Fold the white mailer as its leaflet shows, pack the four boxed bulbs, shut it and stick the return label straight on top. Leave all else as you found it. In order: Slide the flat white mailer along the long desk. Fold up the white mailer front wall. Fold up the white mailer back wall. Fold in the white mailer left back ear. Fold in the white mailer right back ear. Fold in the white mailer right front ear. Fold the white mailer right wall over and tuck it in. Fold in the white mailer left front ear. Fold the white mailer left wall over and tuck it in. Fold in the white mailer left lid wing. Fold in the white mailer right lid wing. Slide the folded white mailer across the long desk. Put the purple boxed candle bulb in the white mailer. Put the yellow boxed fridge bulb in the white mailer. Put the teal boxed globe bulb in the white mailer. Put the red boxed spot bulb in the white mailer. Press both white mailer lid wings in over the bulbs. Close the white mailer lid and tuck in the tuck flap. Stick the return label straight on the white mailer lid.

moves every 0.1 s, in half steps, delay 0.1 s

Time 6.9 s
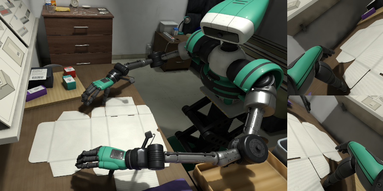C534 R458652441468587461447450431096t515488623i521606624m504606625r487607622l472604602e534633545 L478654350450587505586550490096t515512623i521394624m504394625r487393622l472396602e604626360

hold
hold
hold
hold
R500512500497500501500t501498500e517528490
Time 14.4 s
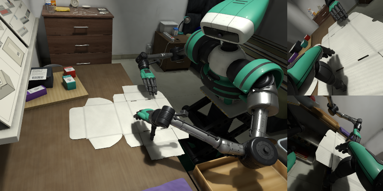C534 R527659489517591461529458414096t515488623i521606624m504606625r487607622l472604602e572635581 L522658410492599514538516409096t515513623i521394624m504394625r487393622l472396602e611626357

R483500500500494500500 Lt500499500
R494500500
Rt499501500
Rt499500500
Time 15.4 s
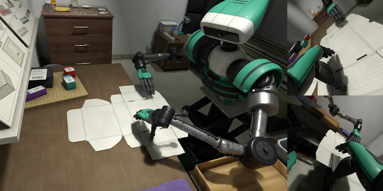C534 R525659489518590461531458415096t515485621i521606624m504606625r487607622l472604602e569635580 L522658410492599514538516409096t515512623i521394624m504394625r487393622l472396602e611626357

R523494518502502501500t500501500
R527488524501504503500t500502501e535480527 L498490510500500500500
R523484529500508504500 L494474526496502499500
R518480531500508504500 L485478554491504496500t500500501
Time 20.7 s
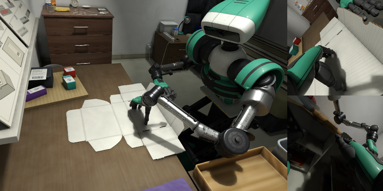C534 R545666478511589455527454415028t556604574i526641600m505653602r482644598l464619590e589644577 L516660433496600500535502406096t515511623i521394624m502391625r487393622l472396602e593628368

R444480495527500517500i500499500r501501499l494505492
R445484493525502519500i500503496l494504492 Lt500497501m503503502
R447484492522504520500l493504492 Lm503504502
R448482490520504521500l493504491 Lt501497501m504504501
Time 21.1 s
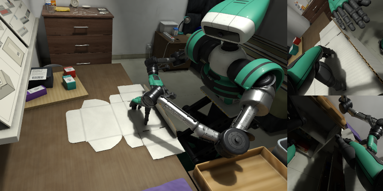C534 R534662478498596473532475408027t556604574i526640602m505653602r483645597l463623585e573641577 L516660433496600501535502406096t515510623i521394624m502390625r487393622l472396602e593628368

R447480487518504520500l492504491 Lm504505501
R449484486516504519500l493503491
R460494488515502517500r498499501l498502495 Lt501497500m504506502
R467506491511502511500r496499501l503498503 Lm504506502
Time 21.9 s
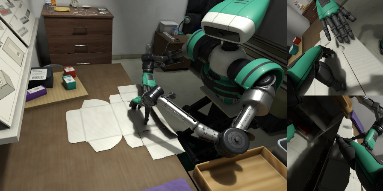C534 R522662475481597484534491406029t556604574i526640601m506656598r489650590l460624584e561640571 L516661434496600500535502406096t515510622i521394624m503391625r487393622l472396602e593628368

R490526498m498497503r491493508l501498502
Rm498497504r490493509 Lm505509502
Rm497497504r490490512 Lm504509503
Rm497495507r490489513
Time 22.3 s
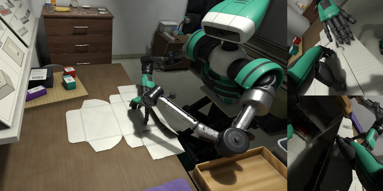C534 R521663474481596482535490407030t556604574i526640601m506657597r488651589l460623585e562640572 L516660434496600500535502406096t515510623i521394624m504392625r487393622l472396602e593628368

Rm497495506r489488514 Lm504510503
R493510501m497494507r489487515 Lt501497501
R499492504m497493507r488486515
R506478507510508496500m497494507r488486515 Lm503510502
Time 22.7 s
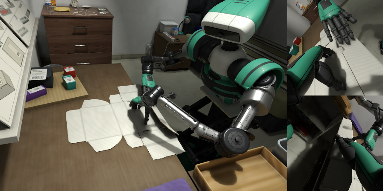C534 R523660475481597483535491407027t556604574i526640601m503651604r484646596l460623585e562640572 L516660434496600501535502407096t515510623i521394624m505392625r487393622l472396602e593628368

R520486510504506491500r487487513 Lm503511502
R533502513496504483500m501501499r490489509
R539516516490504477500m502503497r493490508
R541522516486502475500m502503496r499492506 Lm503512502
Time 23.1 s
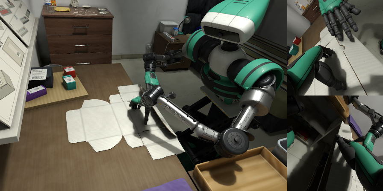C534 R529660477490597478533482407027t556604574i526640601m503651604r473637605l460623585e567639576 L515660434496600501535502406096t516510623i521394624m505392625r487393622l472396602e593628368

R543522515486500477500r502495504
R544518513487500480500m501501499r503497503
R542512513490500481500r503504497 Lm502512502
R541506510491500484500r505508493
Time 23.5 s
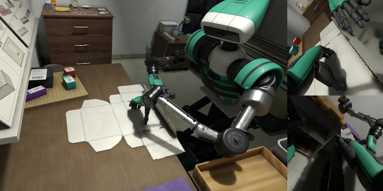C534 R539663479505594467529467410028t556604574i526640601m504654602r475634608l461623584e578640579 L515660434496600501535502406096t516510623i521394624m505393625r487393622l472396602e593628368

R539506509492500488500r506510492
R532494506494498493500r505508493l499499501
R517454494499498497500 Lt500497501m502512502
R505430487504498500500r501502497
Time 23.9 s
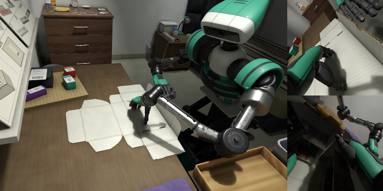C534 R546659480510592463528462412028t556604574i526640601m505653602r482645598l460622586e584639581 L516660434496600501535502406096t516510623i521394624m504393625r487393622l472396602e593628368

R499454491r501502497l500501500 Lm502513502
Lt500497500
R501500498r500501498
hold
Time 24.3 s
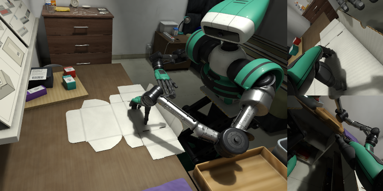C534 R547653479510593465529463412028t556604574i526641601m505653602r483643600l460623585e580638581 L516660434496600501535502406096t516510623i521394624m504393625r487393622l472396602e593628368

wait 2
Lt500498501
hold
Lm502514502
Ri500499500
Ri501503496
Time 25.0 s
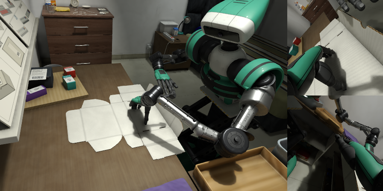C534 R547653479510593465529463412028t556604574i526641601m505653602r483642601l460623585e580638581 L515660434496600501535502406096t515510623i521394624m504393625r487393622l472396602e592628368

hold
R498500499
Lt500497500
Ri500503496
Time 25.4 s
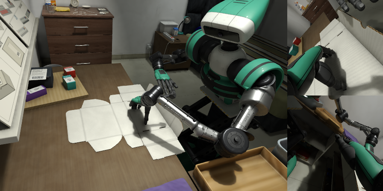C534 R547653479510593465529463412028t556604574i527641601m505653602r483642601l460623585e580638581 L515660434496600501535502406096t515510623i521394624m504393625r487393622l472396602e592628368

Ri500499500
Ri500503496
hold
hold
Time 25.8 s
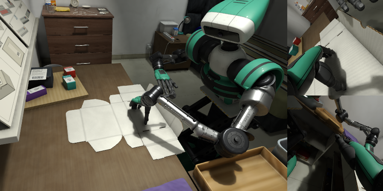C534 R547653479510593465529463412028t556604574i526641601m505653602r483642601l460623585e580638581 L516660434496600501535502406096t515510622i521394624m504393625r487393622l472396602e592628368

hold
Ri500499500
Ri500503496
Lm502514503
hold
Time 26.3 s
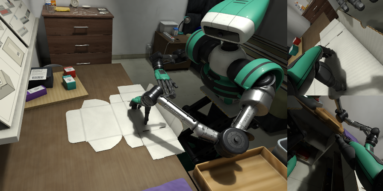C534 R547653479510593465529463412028t556604574i526640601m505653602r483642601l460623585e580638581 L516660434496600501535502406096t515510622i521394624m504393625r487393622l472396602e592628368

hold
hold
Ri500499500
Ri501503496
R490500494500498500500 L506510491
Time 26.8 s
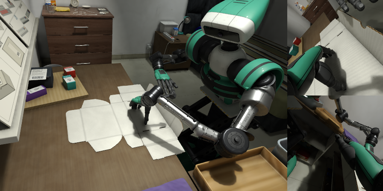C534 R547653479510593465529463412027t556604574i526639602m505653602r483642601l460623585e580638581 L516660434496600501535502406096t515510622i521394624m504393625r487393622l472396602e593628368

R470500484 L507486481496500494500
R452500474500498500500i500503496 L505468461499496497500t500501501
R447500470498496499500i500499500 L498472430504492501500t500504500m500501499
R447500470i500503496 L497488406507488503500m499490498e545486464
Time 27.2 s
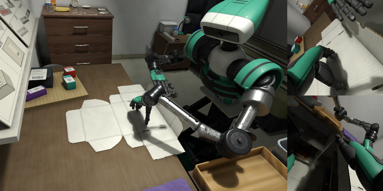C534 R538653474511593465531463412028t556604574i526640601m505653602r483642601l460623585e569639576 L516656426497600502538503407095t515510623i521394624m506406628r487393622l472396602e596626364

R447500472500498500500 L497498395509486506500m498488498
R447500472500498500500 L495500395509486506500
R447500472498498499500 L494502396511486504500m499496499
R448508473498498499500i500499500 L495502395511484504500
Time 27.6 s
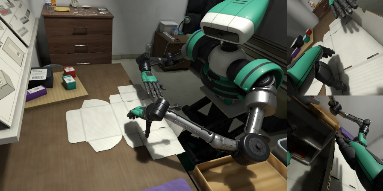C534 R526653468513593465532462413028t556604574i526641600m505653602r483642601l460623585e559643567 L515655403492599509547511413096t516512623i521394624m504394626r487393622l472396602e606624358

R449522471497498501500i500502497 L495502395509484506500
R458542477499498502500i500503496 L496502397509484506500
R475568488 L496502397510486506500
R493582497 L494502396510486506500e514492493
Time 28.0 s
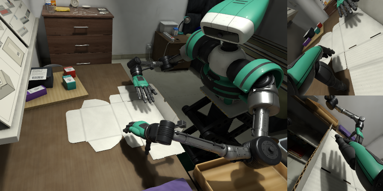C534 R517662463513592464534462414028t556604574i526640601m505653602r483642601l460623585e555646559 L513656381487598515556520420096t515512623i521394624m504394625r487393622l472396602e613624355

R500576500500500500500 L494502396509486506500e507490494
R502558501 L496502397509484506500
R502544501 L496504397509484506500
R500530500498500506500 L496502412509488504500
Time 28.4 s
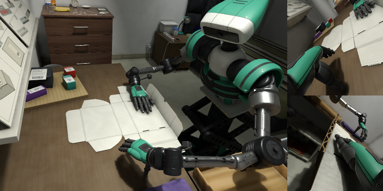C534 R517675463513592462534460415030t556604574i526644597m505654601r482645598l460623585e558649558 L512656356479596521565529430096t515512623i521394624m504394625r487393622l472396602e612622355

R496518499496500516500i500497503 L497500454504494501500
R493510497496500522500i501497503r500501499 L498502488
R493506497496500526500t499500501i501499500
R491506496497500529500i501496503r500503496
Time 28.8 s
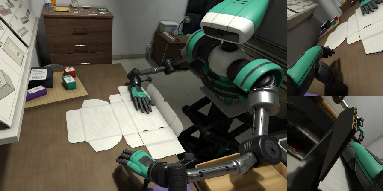C534 R515675462499590456540460418030t555605573i526644596m504654601r482645597l460623585e561650559 L512656352479595521566530431096t515512623i521394624m504394625r487393622l472396602e611622355

R491506496497500529500i501496503m500499501
R491506496497502525500i502499500
R494508498500502515500t500499502i502496503m500498502
Ri502498499
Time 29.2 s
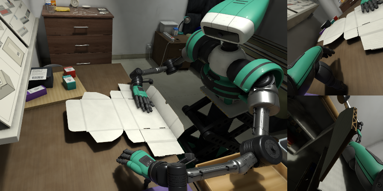C534 R513674462488587452545461419030t555604573i526644596m505654601r483645598l460623585e564651561 L512656352479595521566530431096t515512623i521394624m504394625r487393622l472396602e611622355

Rt500499502i502497502
Rt500499503i502499499
Ri501497501r500500499
Rm499497503
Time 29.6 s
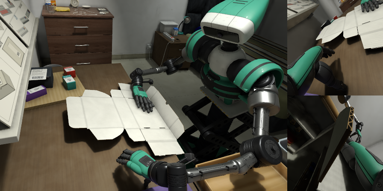C534 R513675462488587452545462419029t555605573i527644594m504655600r483645598l460623585e564651561 L512656352479595521566530431096t515512623i521394624m504394625r487393622l472396602e611622355

R497508501t498499503i501499500m499497504
Rt500498503m500497504
Rt500498504i501500501
Ri500499502 Lt512495502i501494498m500497500
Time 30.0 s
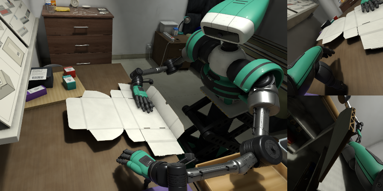C534 R513674462488587452545462419029t555604574i528644593m504654601r482644599l460623585e564650561 L512656352479595521566530431096t515512623i521394624m504394625r487393622l472396602e611622355

Rr500501497 Lt544465498i502485493m500486498r499494498l499499499
Rt501497504i500499502 Lt559434482i504470481m500473492r498484493l497496498
Ri499499503r500501497 Lt543412462i504470478m500463482r496469483l493489492
Rr499502496 Lt497414453i504477479r496475485l489481483
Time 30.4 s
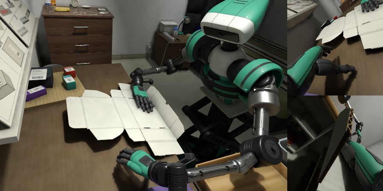C534 R514674462488587452545462419030t555604574i528644595m504654601r482644598l460623585e564650561 L512656352479595521566530431070t578452607i525367608m504366617r485376614l469392600e611622355

Rt501498503r499503494 Lt481447468i502490489m501485489r497481484l492487488
Ri499498503m500496503r499503493 Lm501493493r499491490l495494493
Rr500504493 Lt491494498m500494495l498497497
Rt502498502m500495504r500502496 Lt494497499m500496496r500497497
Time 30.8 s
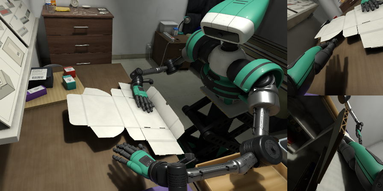C534 R514674462488587452545462419031t555604575i527645595m504654600r482647593l460623585e564650561 L512656352479595521566530431030t559399575i526359601m505348604r483356598l461381590e611622355

Rt502497503i499497504m500497504r501498503 L497504501t496498500m500498498
Rm501495506r500498504 L484534509499498508500t498499499m500498498l499498497
Rt502498502r500497505 L466570521499496514500m500497497
L455576536500494515500l500499498
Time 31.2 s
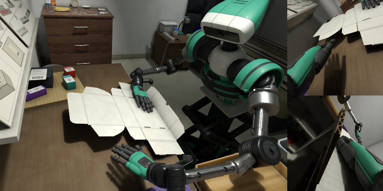C534 R514674462488587452545462419031t556603576i527645596m504654600r482646596l460623585e564650561 L508664354474594521565533432028t555396574i526359601m504347603r483355597l460378586e610626357

Rm501495506 L449560551500496515500m500498497
Rt501499501m500494506 L447536567500498511500m500499499e478524522
Rt502498501m500494507 L445516579501500507500m500501500e472514521
Rr500499501 L443506583506504507500
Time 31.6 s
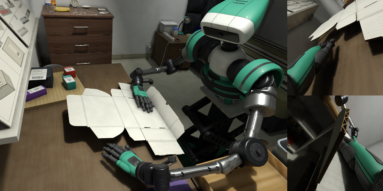C534 R514674462488587452545462419030t556604574i527644596m504653601r482645597l460623585e564650561 L495672371465591522563540433029t556396574i526359601m504346602r483355597l460377585e605632362

Rt502498501m501494507 L441508582508508507500m500501501
R501510503512502492500t501499502m501495506 L446508575506510507500
R504508506521502480500 L455500570506510507500
R508508507524502473500 L472488560
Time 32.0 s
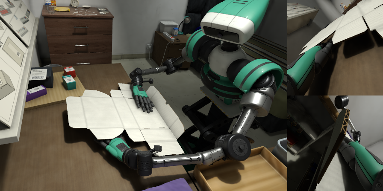C534 R515674463497591458541462417032t557603576i527644596m505655601r482646596l460623585e562650560 L485673387463588529556546431029t556396574i526359601m504346602r483355597l460377585e594634371

R510508506525502471500 L488478551502502501500
R510508506525502469500t499501499i499497503m500494507l500498502 L503478551505510498500
R510508506526500472500 L513486555511522494500
R507512505521500480500i499498502r500497504l500497502 L522488554506530490500e479488504
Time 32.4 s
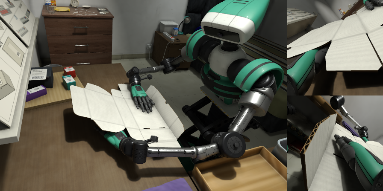C534 R518674464516593468534464413029t556603575i526641599m505654601r482648594l461626582e557648558 L486670399469588537550548428028t556396574i526359601m504346602r483355597l460377585e592635373

Rt499501499i500500499m500495506r500496505l499497503 L530484553496532488500e484480498
Ri500502498m500495506 L537476543488528487500e493480491
Rt500500499m499494506r499494507l498495506 L543474532483524489500t502500500e501482486
Rm499493507r499493508l498494508 L543478522480518490500e511484478
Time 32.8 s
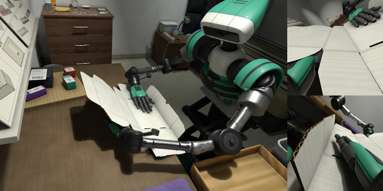C534 R518673464517593468534463413029t555604574i526643597m506654601r484648593l462627579e557648558 L495665407484593534538537415027t550395575i526359601m504346602r483355597l460377585e590631372

Rr498492509l497493509 L539480516481512493500t503500499
R499516502514502497500m498493507l497492509 L538486513481510493500t507501498
Rr497492509l496493507 L540490514483508493500t507501498
Rr498492509l497493507 L538496513487508495500t511502497
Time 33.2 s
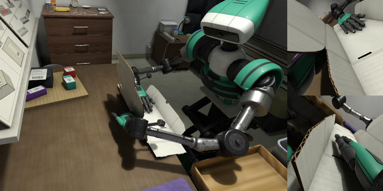C534 R518674464517593468534464413030t556604574i526643597m505653602r483646596l460623585e556648558 L503663409491597522535524409026t548394575i526359601m504346602r483355597l460377585e593628367

Rm498493506r498492508l497493507 L536504512489508496500t512503497
Rr498493507 L532512511490508498500t512504498
Rm497493507r498493507l500497503 L527516509492508499500t510503499
Rm497494506 L504508500498502499500
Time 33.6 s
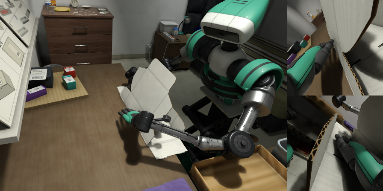C534 R518674464518593469534465413029t556604574i526643597m505653602r482645598l458620587e556648557 L509664411494598517531518407027t553395573i526359601m504346602r483355597l460377585e596628365

Rl501498502 L478498489504496501500t508503500
Rm497494507 L461494484507494503500t508504500
Rl501499502 L457498483509494504500t506503501
Rl501499501 L461504484509492506500t506503501
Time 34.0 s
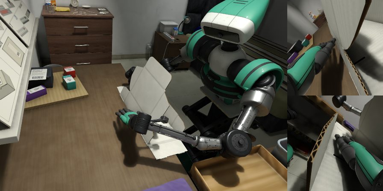C534 R518674464518594469534465413030t556604574i526643597m505653602r482645597l459621587e556648557 L501664408492597522535524409030t561398573i526359600m504346602r483355597l460377585e593628368

Rl502499502 L467510485509490506500t501501501
Rm496493507l502499501 L472514484509488506500t502501501
Rl502500501 L476516480507488505500t500501501
L483514472505490504500t500501501
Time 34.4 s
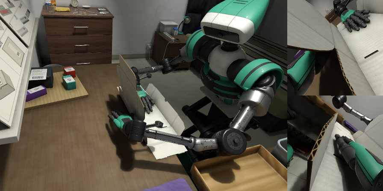C534 R518674464518593469534465413030t556604574i526643597m505653602r482645597l460622587e556648557 L496666405487596527541530414031t562399574i526359600m504346602r483355597l460377585e591630370

L494512461505490504500t497499501
Rl501497503 L501510449504490501500t496498500e514496486
Rl500499500 L507510438502492501500t496498500e516492483
Rl500500499 L518506423498494499500t497498499
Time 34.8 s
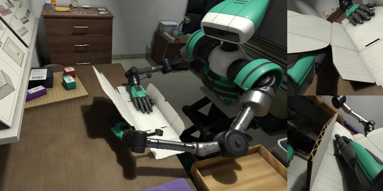C534 R518674464518593469534465413030t556604574i526643597m505653602r482645597l461621587e556648557 L496668395484595528546533417029t558397575i526359600m504346602r483355597l460377585e594629368

L529504412493496495500
Rm496493508 L535500406491496494500
L536498405490496494500t501500500
L539494408488494491500
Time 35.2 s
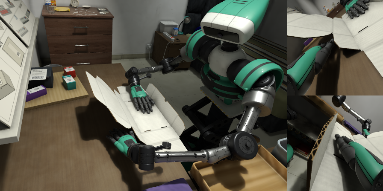C534 R518674464518593469534465413030t556604574i526643597m505654602r482645597l461622586e556648557 L504668372486597521550525417029t557396574i526359600m504346602r483355597l460377585e598626363

Rm495493507l500501499 L542484416490488487500
Rl499500500 L550460445493474480500t499500500e554468461
Rm495494507l500501499 L558438478495460470500
Rm495493507 L561424499496452466500
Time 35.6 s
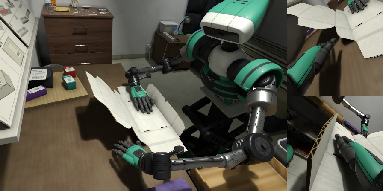C534 R518674464518593469534465413030t556604574i526643597m504654602r482645597l460622585e556648557 L515660362497599515567513427029t558397574i526359600m504346602r483355597l460377585e609620355

Rm496494507 L557428508498452467500
Rm496493507 L534452507498468478500t497499500
Rm496494506 L510484502499488491500t499499500
Rm497492508
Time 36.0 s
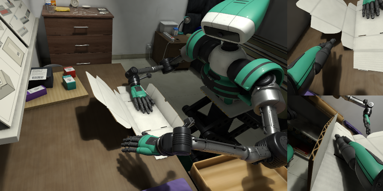C534 R518674464518593469534465413030t556604574i526643597m504654601r482645597l461623585e556648557 L523649363509599513583499445028t555396574i526359600m504346602r483355597l460377585e618614351

Rm497493506r499493508 L498500499
Rm497492507
hold
Rm497491509r499494507 Lt507505502i500501501m500502502
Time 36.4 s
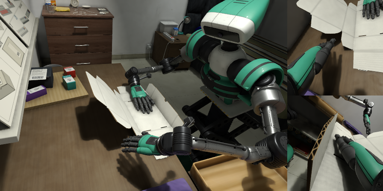C534 R518674464518593469534465413030t556604574i526644597m504653601r482645597l461623585e556648557 L523649363509599513583500445028t556396574i526359600m504346602r483355597l460377585e618614351

Rr499493508 Lt521527517i498512511m500509509r501505505l500501502
Rr499492508 Lt518557535i496521517m500524517r502512511l503504505
Rr499489510 Lt489582545i496529518m500536519r504527520l507510511
Rm497491509 Lt443590534i497520511m499533514r504530518l509512512
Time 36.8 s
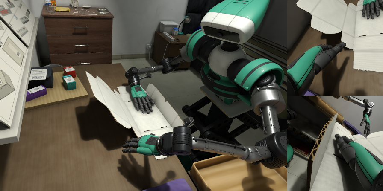C534 R518674464518593469533465413029t556604574i526644597m504653602r482645598l461623585e556648557 L523649363509599514583500445066t567463616i522388621m504377622r486374613l465384593e618614351

Rm497491509r499493507 Lt447562516i498512505m499520506l508513511
Lt462529502m500511502r501513505
Lt487513497l502505504
L499502502501496498500t492506498l501502502
